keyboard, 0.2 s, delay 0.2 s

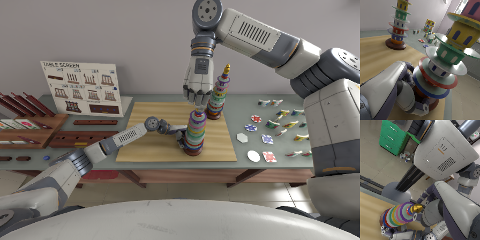R 67 276 277, 0 100 -1, -13 -1 -99, 14, tips 15 25 124, 16 64 125, 6 44 74, -10 40 66, -21 39 59. L 59 562 292, 59 54 -59, -71 1 -70, 41, tips 16 -8 117, 15 -85 118, 7 -43 74, -10 -40 66, -21 -39 59. Base. Head 0 52. Camera 599, 0 79 62, 100 0 0

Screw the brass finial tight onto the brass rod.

R> a1 e23 x14 thumb 0 1 0 index 0 -1 0 middle 0 0 -3 ring 0 0 -3
